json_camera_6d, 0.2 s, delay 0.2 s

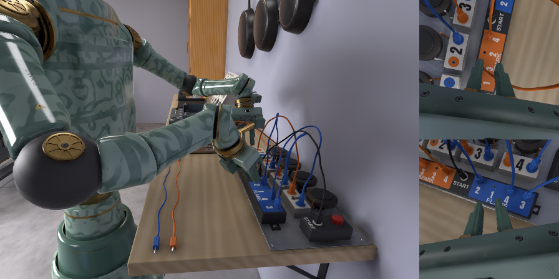R 112 96 612, 47 63 61, 60 29 -75, 21. L 134 9 809, 6 99 -16, -99 4 -11, 21. Base. Camera 1214, 3 -94 -34
{"right": {"position": [0.112, 0.096, 0.612], "rotation": [0.652, -0.718, 0.244, 0.596, 0.285, -0.751], "gripper": 0.021}, "left": {"position": [0.134, 0.009, 0.809], "rotation": [0.098, -0.167, -0.981, -0.993, 0.040, -0.106], "gripper": 0.021}, "base": [0.000, 0.000, 0.000]}

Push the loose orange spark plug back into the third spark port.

{"right": {"position": [0.070, 0.101, 0.565], "rotation": [0.629, -0.604, 0.490, 0.696, 0.157, -0.701], "gripper": 0.021}, "left": {"position": [0.052, -0.009, 0.821], "rotation": [0.101, 0.112, -0.989, -0.995, 0.027, -0.099], "gripper": 0.021}, "base": [0.000, 0.000, 0.000]}
